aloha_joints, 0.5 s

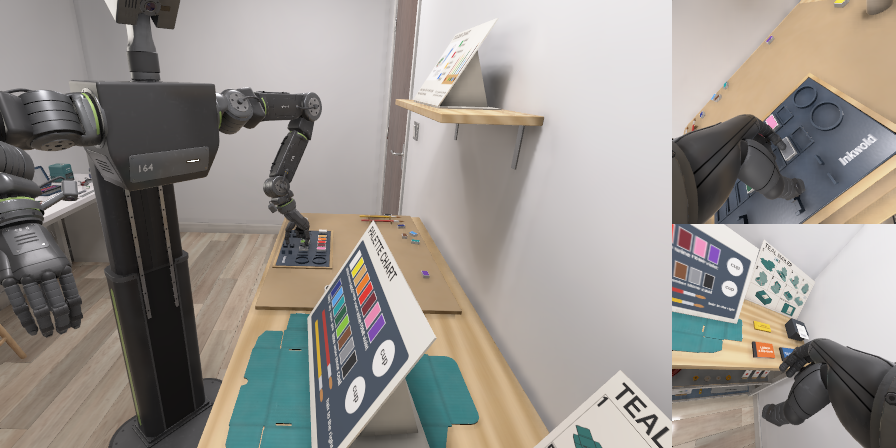R joints 119 85 -124 125 63 -57 47, 462 -340 278, 0 0 -100, 100 2 0, 47, tips 13 9 104, 18 69 105, 3 69 105, -11 69 102, -23 71 92. L joints 34 97 -118 136 -19 -57 137, 144 383 46, -14 -11 -98, -76 -62 18, 28, tips 12 -12 105, 12 -68 105, 5 -36 62, -8 -34 55, -19 -33 47. Torso joints 865. Base. Camera 985 -431 563, -59 72 -36, 77 64 3
[0.597, 1.691, -2.067, 2.374, -0.324, -1.003, 2.399, 0.34, 0.012, -0.012, 0.105, 0.012, -0.068, 0.105, 0.005, -0.036, 0.062, -0.008, -0.034, 0.055, -0.019, -0.033, 0.047, 2.080, 1.486, -2.171, 2.180, 1.092, -0.989, 0.825, 0.58, 0.013, 0.009, 0.104, 0.018, 0.069, 0.105, 0.003, 0.069, 0.105, -0.011, 0.069, 0.102, -0.023, 0.071, 0.092, 0.865, 0.000, 0.000, 0.000]

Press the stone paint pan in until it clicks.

[0.591, 1.690, -2.064, 2.370, -0.315, -0.983, 2.397, 0.33, 0.012, -0.011, 0.105, 0.013, -0.066, 0.105, 0.005, -0.036, 0.062, -0.008, -0.034, 0.055, -0.018, -0.033, 0.048, 2.081, 1.485, -2.170, 2.180, 1.094, -0.991, 0.825, 0.58, 0.012, 0.010, 0.104, 0.018, 0.069, 0.105, 0.003, 0.069, 0.105, -0.010, 0.069, 0.102, -0.023, 0.070, 0.091, 0.864, 0.000, 0.000, 0.000]
